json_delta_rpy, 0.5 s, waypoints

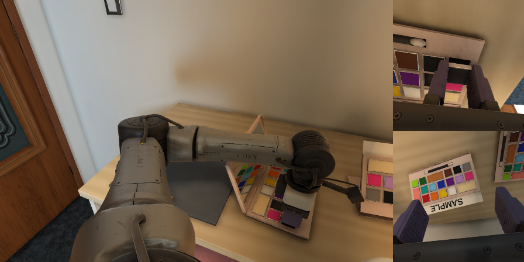R 515 -51 1088, 0 0 -100, 0 100 0, 94. L 432 141 821, 0 0 -100, -100 7 0, 29. Base. Camera 11 182 1290, 76 36 -54, 41 -91 -3

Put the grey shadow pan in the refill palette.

{"right": {"position": {"x": 0.0, "y": 0.1, "z": 0.1}}, "left": {"position": {"x": -0.5, "y": 0.9, "z": -2.7}, "rotation": {"roll": 0.0, "pitch": 0.0, "yaw": 0.1}, "grip": 0.00}, "base": {"forward": -0.1, "left": 0.0, "turn_left": 0.0}}
